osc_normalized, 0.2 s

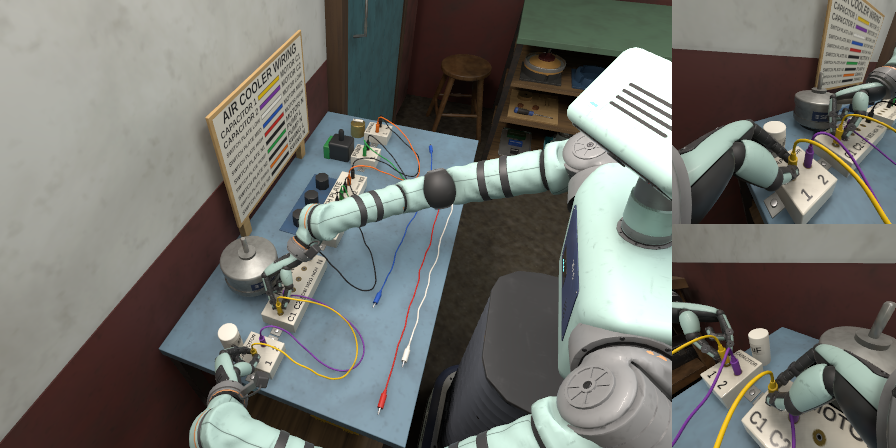R 626 104 822, -25 63 -74, 96 26 -10, 2, tips 14 27 105, 16 45 106, 6 37 53. L 620 228 823, -19 -71 -68, -96 28 -2, 0, tips 13 -32 103, 13 -51 105, 6 -38 53. Base. Camera 329 489 1581, 25 -63 -74, -93 -35 -2

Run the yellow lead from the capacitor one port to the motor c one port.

[-0.004, 0.001, 0.001, 0.000, 0.000, 0.000, 1.00, 0.000, 0.000, 0.000, 0.000, 0.000, 0.000, 0.000, 0.000, 0.000, 0.000, 0.000, 0.000, 0.000, 0.000, 0.000, 1.00, 0.000, 0.000, 0.000, 0.000, 0.000, 0.000, 0.000, 0.000, 0.000, 0.000, 0.000, 0.000]
